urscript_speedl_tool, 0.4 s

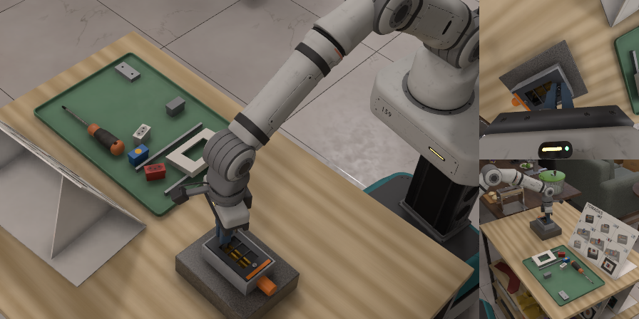R 45 1214 887, 0 100 0, -38 0 93, 8. Camera 1320, 5 75 66, 100 -6 0

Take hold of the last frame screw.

speedl(in_tool([0.000, -0.001, 0.000, 0.01, 0.01, 1.94]), a=5)
rq_move(255)
